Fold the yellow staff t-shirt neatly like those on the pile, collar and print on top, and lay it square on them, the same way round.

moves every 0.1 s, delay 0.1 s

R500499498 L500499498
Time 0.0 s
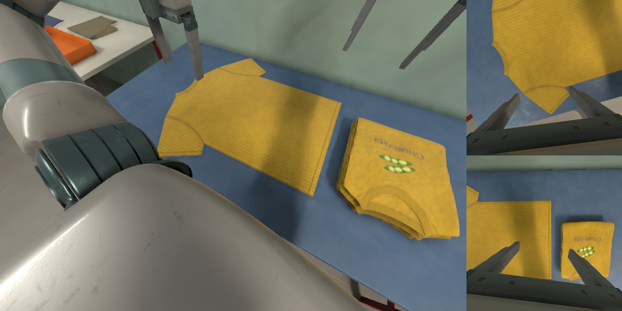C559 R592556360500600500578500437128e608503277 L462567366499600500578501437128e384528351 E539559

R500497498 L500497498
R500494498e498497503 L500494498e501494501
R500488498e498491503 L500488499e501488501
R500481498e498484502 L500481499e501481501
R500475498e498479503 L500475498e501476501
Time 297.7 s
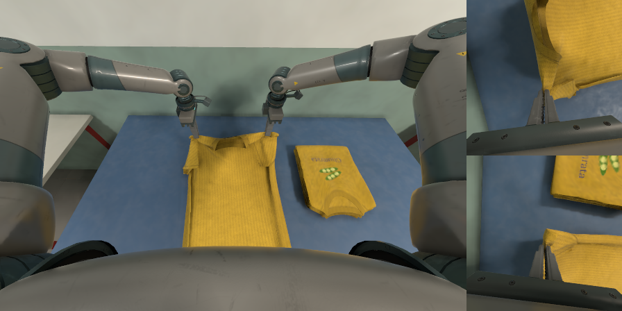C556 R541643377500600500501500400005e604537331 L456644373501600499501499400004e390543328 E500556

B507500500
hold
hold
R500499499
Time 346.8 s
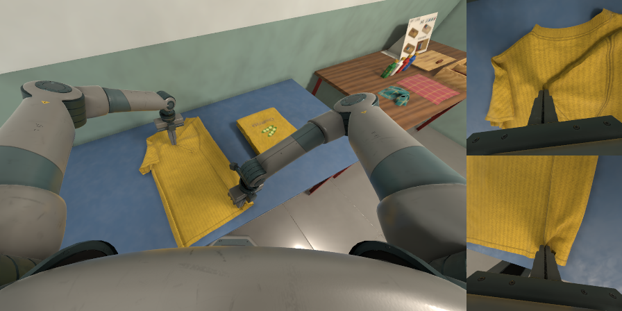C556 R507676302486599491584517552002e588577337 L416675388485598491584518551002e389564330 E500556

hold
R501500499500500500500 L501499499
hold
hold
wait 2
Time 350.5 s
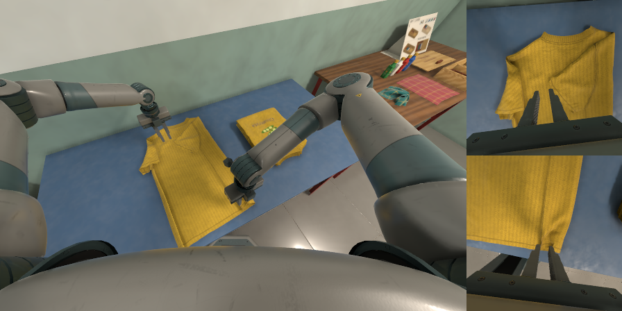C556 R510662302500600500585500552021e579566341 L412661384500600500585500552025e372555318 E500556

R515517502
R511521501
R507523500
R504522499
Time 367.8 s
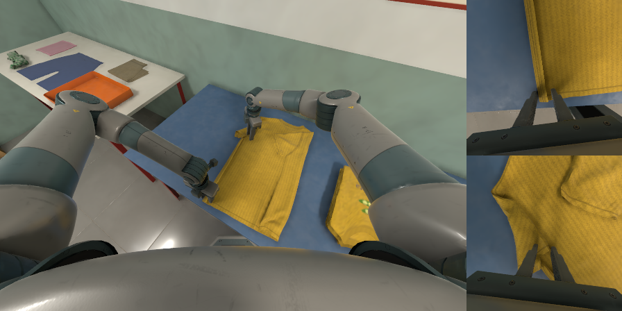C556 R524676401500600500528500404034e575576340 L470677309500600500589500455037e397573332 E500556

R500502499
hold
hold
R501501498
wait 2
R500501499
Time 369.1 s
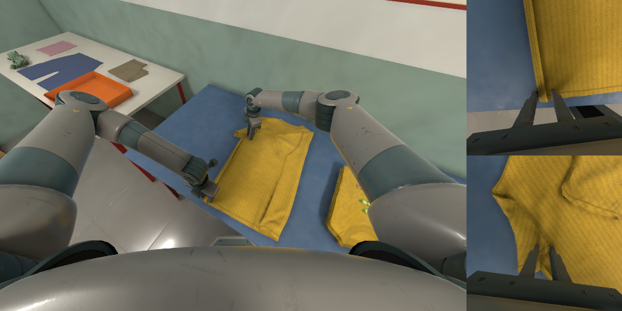C556 R524677402500600501528501404024e574577340 L470677309500600500589500455026e397573332 E500556

R500501501499500500493 L497499501501499500491
R500501502 L497499501
R500501502499500500495 L497499501500500500497
R500501502 L497499501
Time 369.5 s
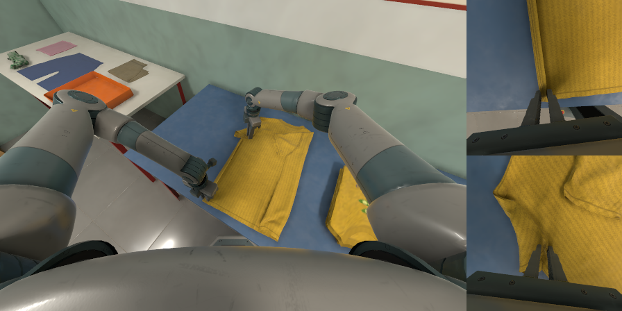C556 R524677403500600500528500404012e573577340 L469677310500600500590500456014e397572332 E500556

R500501502500500500497 L497499501500500500496
R500501502 L497499500
R500501502 L497500500500500500497
L498500500
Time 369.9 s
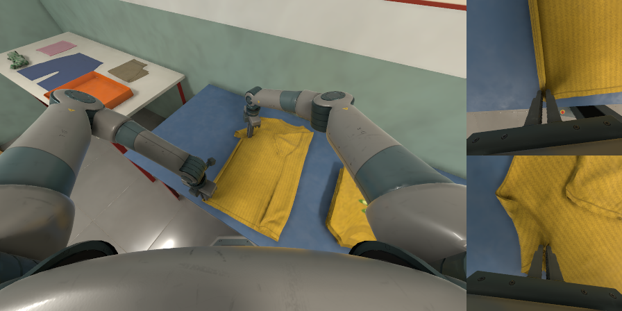C556 R524677404499600500528500404008e572577340 L468677311500600500590500456004e395571332 E500556

L499500500500500500506
hold
R500502498500500499495 L500499499500500500495
R500501499 L500499499
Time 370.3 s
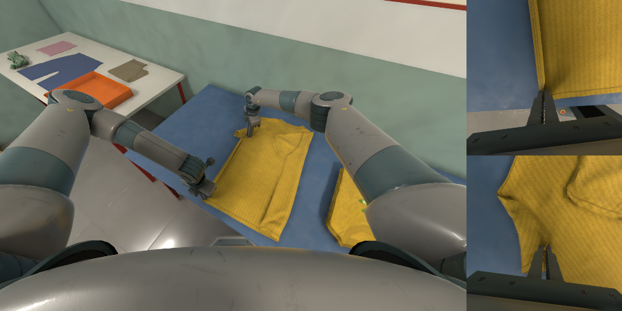C556 R524677405499600500528500404008e571577340 L468677311500600500590500456004e395571331 E500556

hold
hold
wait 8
R501499498500499500500 L500499499
R501495498 L500498499
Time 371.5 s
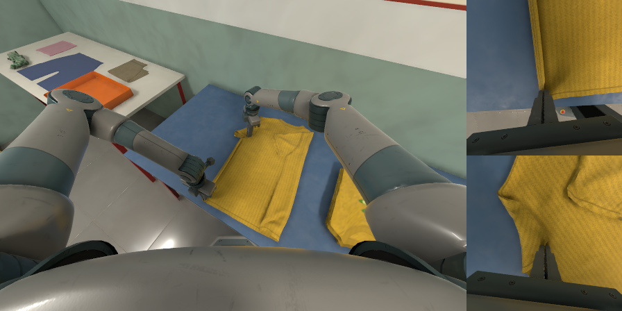C556 R523677405500600500528500404003e570577340 L467677311501600500590499455002e395571331 E500556

R502490499500498501500 L501497499
R503485499499498501500 L503495498
R505480499499497500500 L504494497501500501500
R506476498500496500500 L506493496
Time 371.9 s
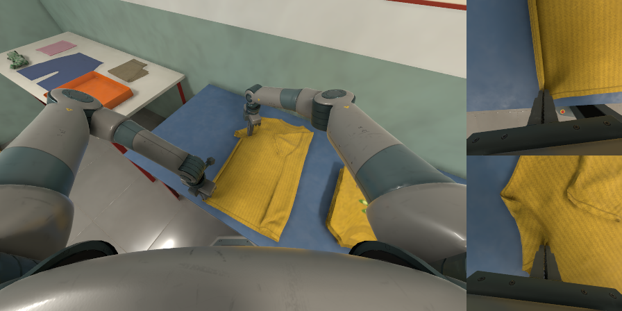C556 R524674405500600500530500405003e572576340 L468676310500600500590499456002e395571331 E500556

R507472498500494500500 L507492496
R508470498500492500500 L508490496
R510468498499490500500 L509489495
R512469498499488500500 L511489494
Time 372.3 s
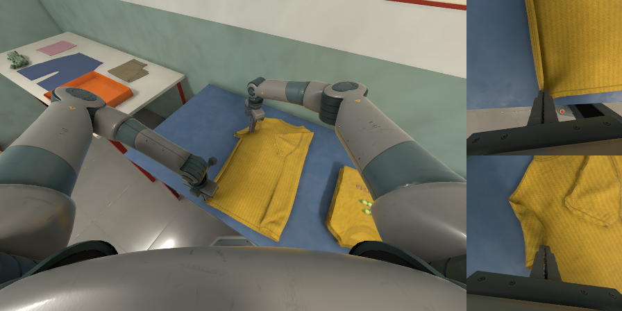C556 R526665405500600500537500407003e576571341 L470674309500600501590501456002e397570332 E500556

R514469498500487500500 L513489492
R516471498500487500500 L514488492
R517474497500487500500 L514488492
R519477497500486500500 L514487492e516492508
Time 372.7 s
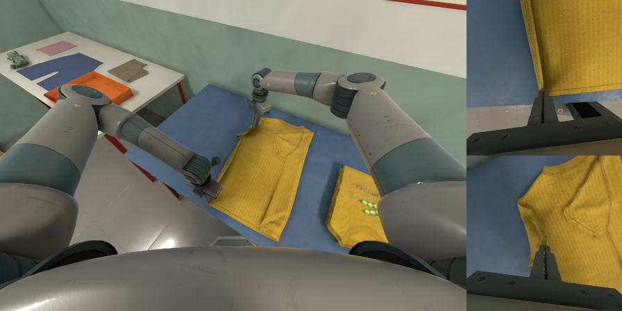C556 R530656404500600500549500413003e582565341 L474670307500600501590501456002e401570334 E500556

R522481496500486500500 L514487492e517494507
R525482496500485500500 L515486491e517492508
R527485495500485500500 L515485491e518493507
R529486495499485500500 L516485491e517494507
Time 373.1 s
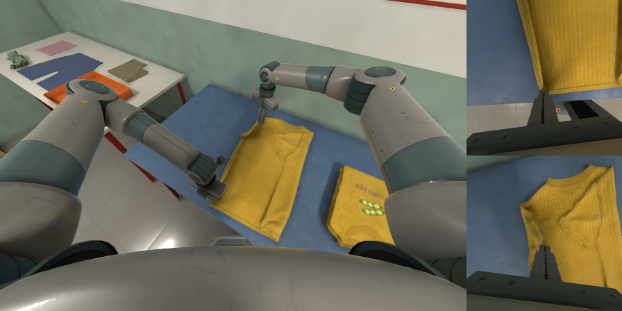C556 R538650404500600500563500422003e589560340 L478666305500600501590501456002e406568336 E500556

R531489495499485500500 L516486491
R531491494499485500500 L515489491499500500500
R531495494499485499500 L515493491
R531498493499486499500 L515497491499500498500
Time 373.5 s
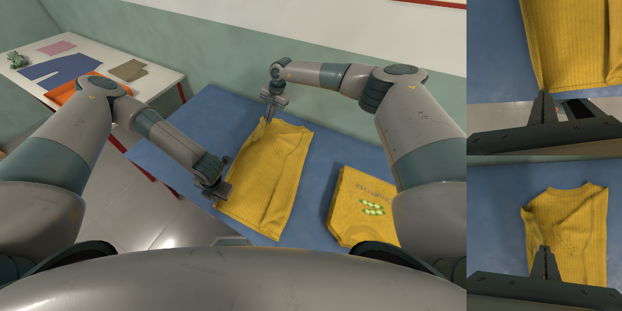C556 R547646402500600499575500434003e597558337 L483662303500600500590501456002e412566339 E500556

R530502493499487498500 L516501491499500497500
R530506492499488497500 L515503491499500497500
R529510491498488497500 L515505491498500497500
R530512491498488497500 L514506491498500497500
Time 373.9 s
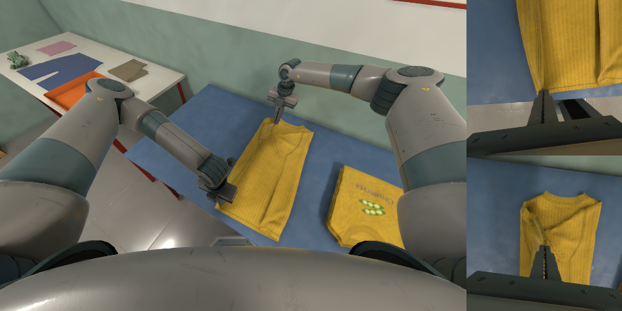C556 R557647401502600498584497446003e603558335 L488662300502600499590498456002e416568339 E500556

R529514491498488497500 L514507492498500496500
R528515492498489497500 L514508492499500496500
R526516492498489496500 L513508493499500496500
R524516492498490496500 L512508493499500496500
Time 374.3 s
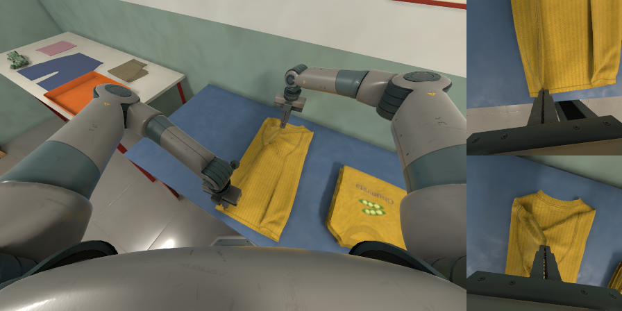C556 R567652398506600496590493457003e608560332 L493664298506600497589493456002e418572339 E500556

R522517491497491496500 L511508493498500497500
R522518491497493496500 L510509493498500497500
R521520492497493496500 L510510494499500497500
R520522493497493495500 L510510494499500496500
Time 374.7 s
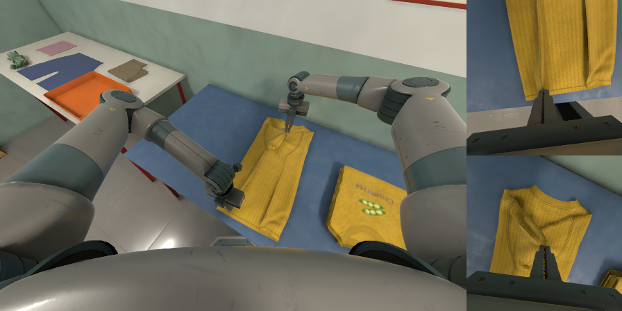C556 R574658396510599494594488467003e609562331 L497667296509599495589490456002e419576338 E500556

R518523493497493496500 L509510494499500496500
R515522493498494496500 L508510494498500496500e499508497
R513520493498495496500 L506509495e499506498
R511517494499496497500 L505508497499500498500
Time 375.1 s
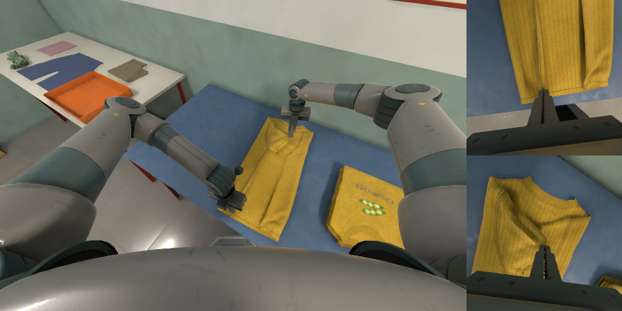C556 R580666394515598492595483474003e609566331 L500671294513599494589485456002e420580337 E500556

R508514495499496497500 L504506497499500498500
R506510497 L502505498
L501503498
R501502498
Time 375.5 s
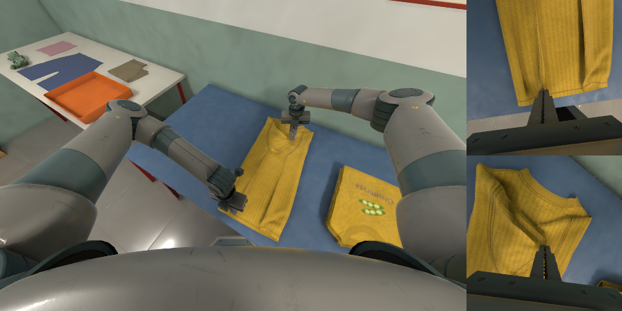C556 R583671393518598491595480478003e608569331 L501673294515599493588483456002e420582337 E500556

hold
hold
R499499499499500500500
hold
R499499499
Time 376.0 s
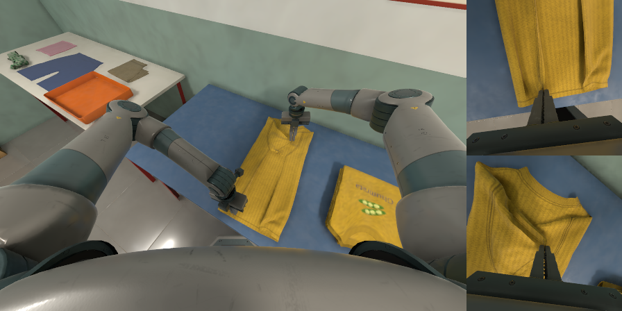C556 R583672393518598491595480478003e608569331 L502674294515599492588483456002e420583336 E500556

hold
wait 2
R499498499 L498499499
hold
hold
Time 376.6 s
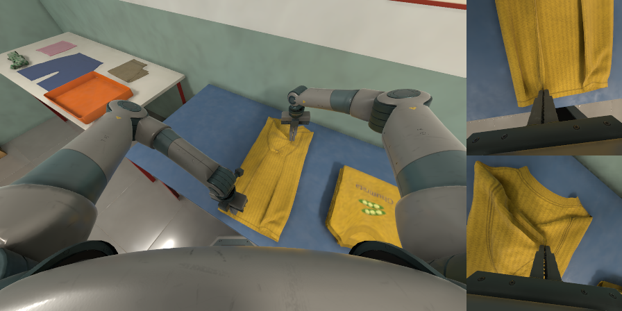C556 R583672393518598490595480478003e608570331 L501674294515599492588483456002e419583336 E500556

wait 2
R500499498 L501500498
R501500497500500499500 L502501497500500499500
R502502497 L504501496
R503503496500500498500 L505502496499500498500
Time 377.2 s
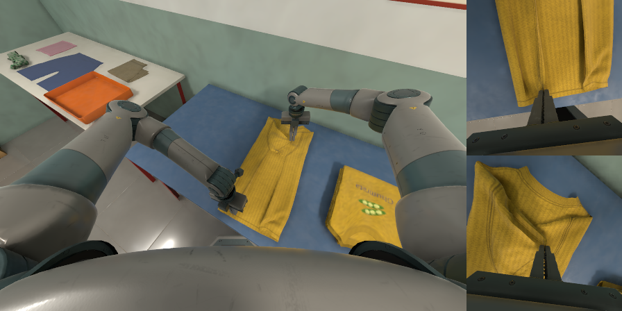C556 R583672393518598490595480478003e608569331 L502674293515599492588483456002e420583336 E500556

R504504496 L506502495499500498500
R504504496500500498500 L506503495499500497500
R504503497500500498500 L506502496
R503502497 L505502497
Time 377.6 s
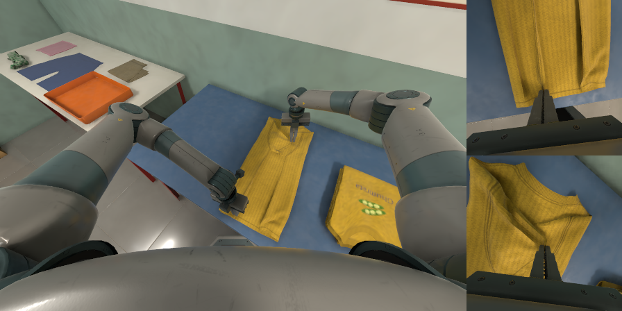C556 R584673392520597490595478478003e608570331 L503675292517598492588481456002e420585336 E500556

hold
R501500498 L501500498500500499500
hold
hold
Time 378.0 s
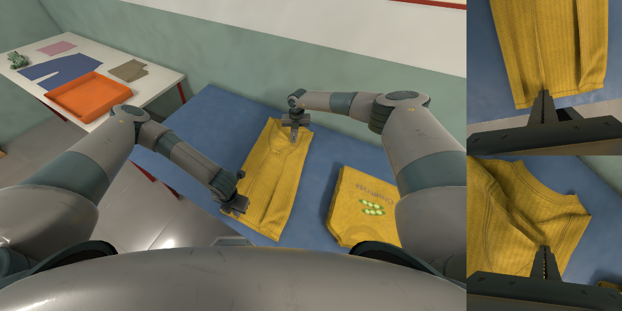C556 R585674391521597490595477478003e608571331 L505675292518598491588480456002e420586335 E500556

hold
hold
R499499499500500499511 L499500499500500500512
hold
hold
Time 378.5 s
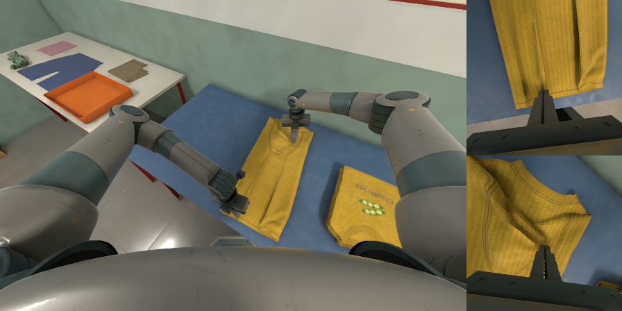C556 R585674391521597490595477478005e608571331 L505675292519598491588479456011e420586335 E500556

R499498499
hold
L500499499
hold
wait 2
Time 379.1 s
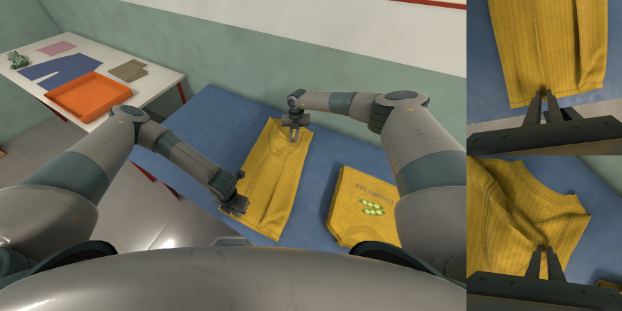C556 R585674391522597490595476478014e607571331 L505675292519598491588479456014e420586335 E500556

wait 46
R501497498500500501500 L500497498
R503494497500500502506 L502495498500500501505
R505490497 L504491497501500502500
R506487496501500503507 L506488497501500503500
R507485496502503505500 L506485497502502504500
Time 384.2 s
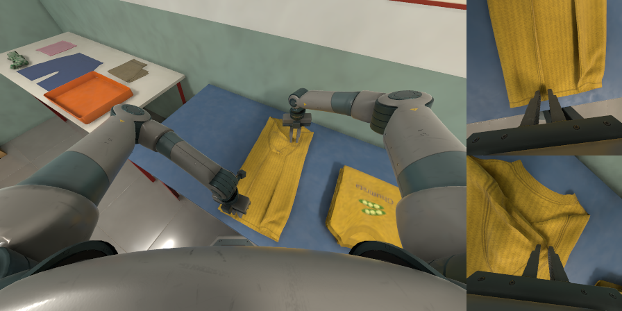C556 R586673391520597490595478478020e609570330 L506674291518598491588480456019e422586336 E500556

R506482497504506506500e519488492 L505482498503504506503
R505480498505508507500 L506480499504506507500
R504478499505510508500 L505478500504506507500
R503479499505510508500 L505478501504506507500e532474509
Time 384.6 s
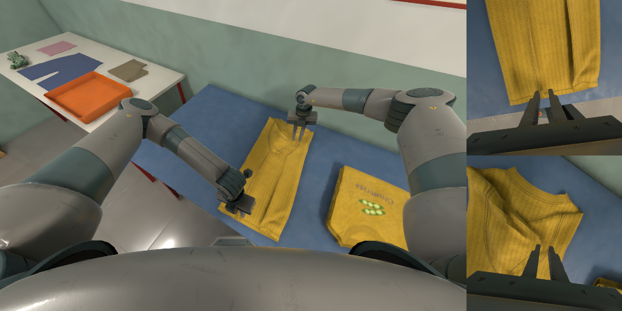C556 R588668390514599493595484473021e616566327 L508669291512599494587486453022e430581338 E500556

R502480499505510508503 L504479503504506507500
R500483499504509507500 L504482503504506506500
R500486499504508506500 L503485503503505505500
R499489500503506505500 L501488502502504504500
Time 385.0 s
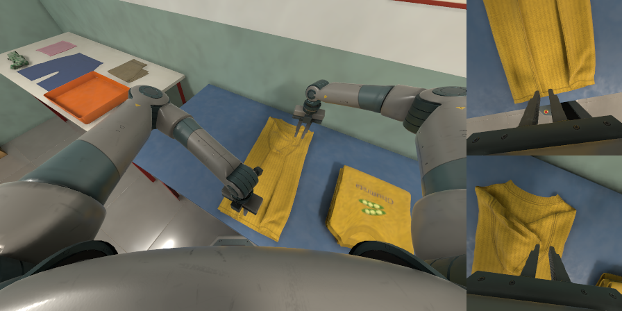C556 R589662390505600497592494462024e623562322 L509662292504600498585495447022e440573341 E500556

R499491500502505504500 L500491502502503503500
L500494501
R499496499
hold
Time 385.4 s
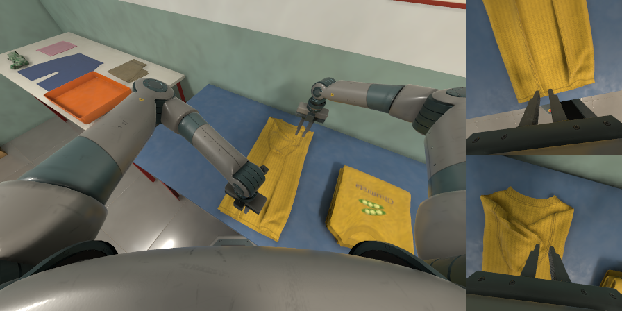C556 R589659391500600499590500456024e626562320 L510659293500600500582500443022e444570342 E500556

hold
R495499495501502500500 L497500501500501500503
R491499491501504500500 L495500504500503500500
R485500485501507500500 L491500507501506500500
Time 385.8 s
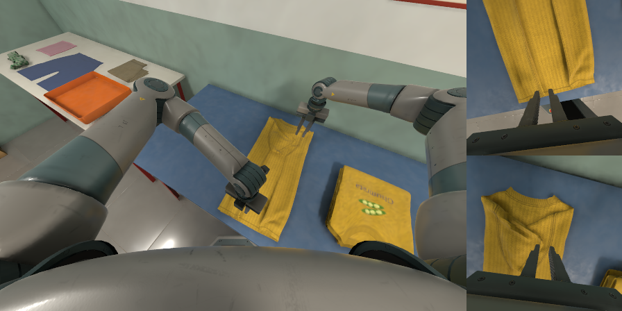C556 R589659391499600499589500455024e627561320 L510659293500600500582500443025e444569342 E500556

R479500480501509500500 L488500510501509500500
R473500474501513501500 L484501513501511501500
R467500469501515501503 L482501516501513501500
R463501465502518501500 L479502519502515501500
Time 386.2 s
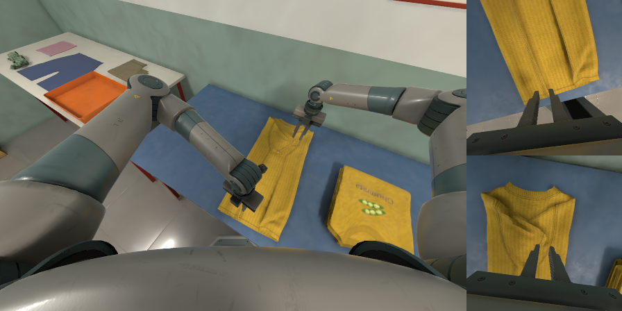C556 R583659385499600501585501447024e628561318 L507659296500600501577501436025e440567342 E500556

R459501461502519501504 L478501521502517500503
R458501459502520501500 L476502522502518501500e476481501
R457501458501521501500 L476501522502518501500e476479501
R457502458501521502500 L477502522502518501500
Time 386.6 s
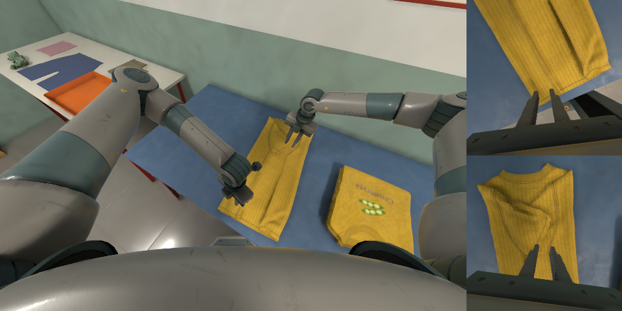C556 R571660374499600504572503431028e630562317 L500660303499600503565503424028e433562343 E500556

R457502458501521502500 L477502523502518501500
R457502459501521502500 L477502523502518501500
R457501459502521501503e486509510 L476501523502518501503
R457501459502521501500 L476501522502518501500
